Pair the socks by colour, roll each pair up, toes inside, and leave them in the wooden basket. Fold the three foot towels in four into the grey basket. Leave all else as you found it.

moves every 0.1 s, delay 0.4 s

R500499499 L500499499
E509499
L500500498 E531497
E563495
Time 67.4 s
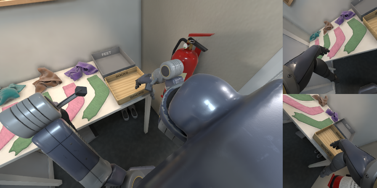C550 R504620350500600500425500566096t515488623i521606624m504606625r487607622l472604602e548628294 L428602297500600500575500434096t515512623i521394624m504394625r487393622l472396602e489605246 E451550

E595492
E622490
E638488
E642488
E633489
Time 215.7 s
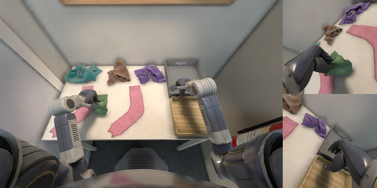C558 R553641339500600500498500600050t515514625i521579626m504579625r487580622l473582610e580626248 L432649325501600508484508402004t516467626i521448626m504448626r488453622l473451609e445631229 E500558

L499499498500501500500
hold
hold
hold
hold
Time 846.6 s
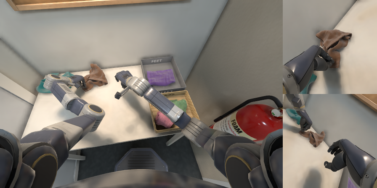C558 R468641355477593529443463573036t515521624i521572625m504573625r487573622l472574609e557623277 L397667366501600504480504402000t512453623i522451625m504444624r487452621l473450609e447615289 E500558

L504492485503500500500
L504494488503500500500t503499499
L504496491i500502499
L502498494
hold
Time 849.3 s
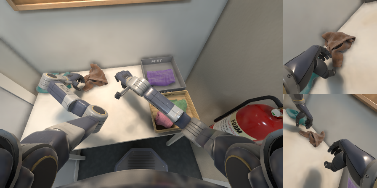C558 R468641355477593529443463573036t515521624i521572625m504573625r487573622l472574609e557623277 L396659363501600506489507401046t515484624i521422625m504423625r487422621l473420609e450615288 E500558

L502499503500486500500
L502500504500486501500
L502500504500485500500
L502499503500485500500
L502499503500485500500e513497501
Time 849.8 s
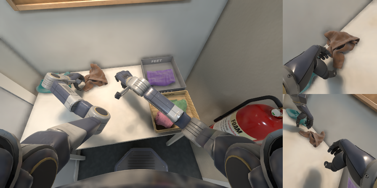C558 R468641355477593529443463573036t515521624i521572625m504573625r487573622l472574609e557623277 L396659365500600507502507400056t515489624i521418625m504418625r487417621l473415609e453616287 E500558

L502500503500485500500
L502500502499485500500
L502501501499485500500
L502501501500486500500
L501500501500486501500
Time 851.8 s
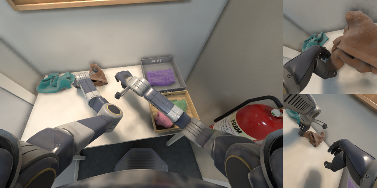C558 R467641355477593529443463573036t515521624i521572625m504573625r487573622l472574609e557623277 L397672369497600502580503441056t515489624i521418625m504418625r487417621l473415609e466612289 E500558

Li500505500m500505500r500505500l500505500
Lt500494500i500505500m500505500r500505500l500505500
Lt500496500i500505500m500505500r500505500l500505500
Lt500496500i500505500m500505500r500505500l500505500
Lt500496500i500505500m500505500r500505500l500505500
Lt500496500i500505500m500505500r500505500l500505500
Lt500496500i500505500m500505500r500505500l500505500
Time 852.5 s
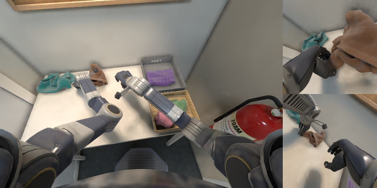C558 R467641355477593529443463573036t515521624i521572625m504573625r487573622l472574609e557623277 L397673369498600502580503441047t515485624i521422625m504423625r487422622l473420609e466612289 E500558

Lt500496500i500505500m500505500r500505500l500505500
Lt500496500i500505500m500505500r500505500l500505500
Lt500495500i500505500m500505500r500505500l500505500
Lt500495500i500506500m500505500r500505500l500505500
Lt500495500i500506500m500505500r500505500l500505500
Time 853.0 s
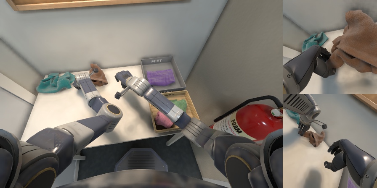C558 R467641355477593529443463573036t515521624i521572625m504573625r487573622l472574609e557623277 L397673369498600502580503440036t515481624i521429625m504430625r487429622l473427609e466612289 E500558

Lt500495500i500506500m500505500r500505500l500505500
Lt500494500i500506500m500505500r500505500l500505500
Lt500494500i500506500m500505500r500505500l500505500
Lt500493500i500506500m500505500r500505500l500505500
Lt500493499i500507499m500505500r500505500l500505500
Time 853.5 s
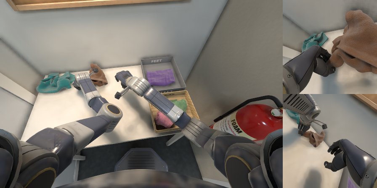C558 R467641355477593529443463573036t515521624i521572625m504573625r487573622l472574609e557623277 L397673369498600502580503440022t515476625i521438626m504438625r487438622l472436609e466612289 E500558

L500501499t500492500i500507499m500505500r500505500l500505500
Lt500492499i500507498m500505500r500505500l500505500
Lt500492499m500506499r500506500l500505500
L500501499t501492498i499504499m500502499
Lt501485496i499507497m501503498
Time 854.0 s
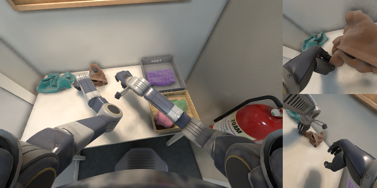C558 R467641355477593529443463573036t515521624i521572625m504573625r487573622l472574609e557623277 L397673369498600502580503440008t515469625i521446626m504446625r487446622l472444609e466612289 E500558

Lt502478493i498511496m501504497
Lt502477492i499512495m501505497
hold
hold
hold
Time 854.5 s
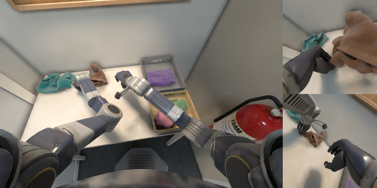C558 R467641355477593529443463573036t515521624i521572625m504573625r487573622l472574609e557623277 L397673369497600502580503441003t515468625i521449626m504450626r487453622l472450609e465612289 E500558

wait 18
L501496497500501501500
L501491495501503501500
L501485492501505501500m500506497
L502481489501507501500
L503482487502508502500
L503484485502509502500
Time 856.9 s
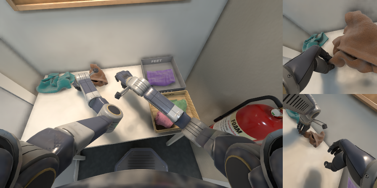C558 R467641355477593529443463573036t515521624i521572625m504573625r487573622l472574609e557623277 L397672368497600502580504440002t515466625i523449626m505449626r487453622l472451609e466613288 E500558

L505486484502511501500
L508487483502512501500e502511481
L511488482502512501500
L513489481502511501500
L514490480502511501500
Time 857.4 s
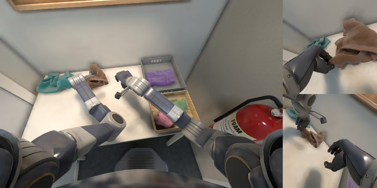C558 R467641355477593529443463573036t515521624i521572625m504573625r487573622l472574609e557623277 L398663362494600506570508429001t515466625i523449626m504449626r487453622l472451609e469617281 E500558

L515491479502512501500
L515492479502512501500
L515494479502512501500
L514496479502512501500
L513498478502512501500
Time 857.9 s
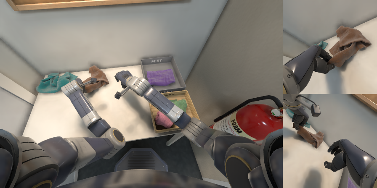C558 R467641355477593529443463573036t515521624i521572625m504573625r487573622l472574609e557623277 L405657352494599511552513415001t516466625i523449626m504449626r487453622l472451609e468624266 E500558

L512498479502512500500
L511498479501511500500
L511499479501511500500e442491457
L511500478501511500500e451486462
L511500478500511500500e463484468
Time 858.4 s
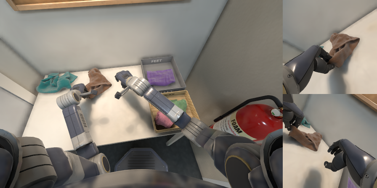C558 R467641355477593529443463573036t515521624i521572625m504573625r487573622l472574609e557623278 L412655342494598517531518406001t517465625i523449626m504449626r487453622l472451609e455631243 E500558

L511500478500511499500
L511500478501511499500
L511500477501511500500
L511500477500510500500
L510499477500510500500
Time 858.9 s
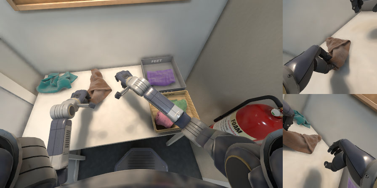C558 R468641355477593529443463573036t515521624i521572625m504573625r487573622l472574609e557623278 L418655332497598519512519403001t517465625i523449626m504449626r487453622l472451609e428626221 E500558

L509499479501510500500
L509500481501510500500
L507500484500508500500
L505499488500505500500t500480493
L504499493500503499500
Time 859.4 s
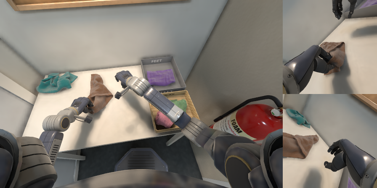C558 R468641356477593529443463573036t515521624i521572625m504573625r487573622l472574609e557623278 L424655319502598520491520402001t517465625i523449626m504449625r487453622l472451609e417615207 E500558

hold
hold
hold
hold
hold
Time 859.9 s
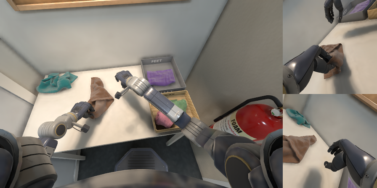C558 R468641356477593529443463573036t515521624i521572625m504573625r487573622l472574609e557623278 L427655313504598520481521404001t518465625i523448626m504450625r487453622l472451609e410607201 E500558

hold
L504501499500498500500
L508502499499496501500
L512503498498494501500
L514504498498492500500
L516505499498490500500
L517506500497490500500
L517506500497490501500
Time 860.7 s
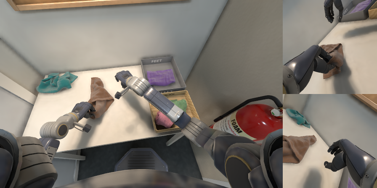C558 R468641356477593529443463573036t515521624i521572625m504573625r487573622l472574609e557623278 L429656313504598519484520403001t517465625i523448626m504450625r487453622l472451609e413609200 E500558

L516507500497490501500
L515507501498489500500
L515508502498489500500
L515508502498490500500
L515509501499490500500
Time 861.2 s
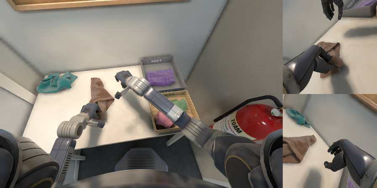C558 R467641356477593529443463573036t515521624i521572625m504573625r487573622l472574609e557623278 L436659312501599515499515401001t517465625i523448626m504450625r487453622l472451609e428617201 E500558

L515510501499490499500
L514509502498490499500
L513509501498490500500
L512509501499491500500
L510507501499493500500
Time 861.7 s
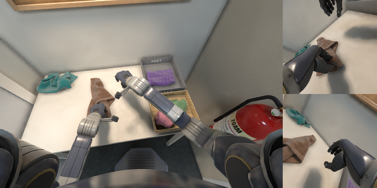C558 R467641356477593529443463573036t515521624i521572625m504573625r487573622l472574609e557623278 L445664314497599511521512403001t516465625i523449626m504449625r487453622l472451609e436621205 E500558

L507505500499495500500
L504502499
hold
hold
hold
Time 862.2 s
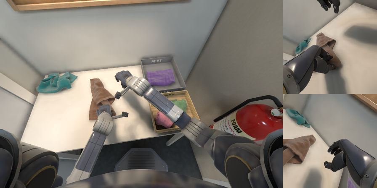C558 R467641356477593529443463573036t515521624i521572625m504573625r487573622l472574609e557623278 L451669315496600508538509408001t516465625i523449626m504449625r487453622l472451609e439624210 E500558

Lt501480493
Lt500488496i498504498m500498499r500493501l499494501
Lt500504499i499488501m500486500r499484501l498484501
Lt499515500i498481500m500480501r500476500l500478500
Lt499518500i499481500m500485500r501483500l501481499
Li499486499m500489500r501492499
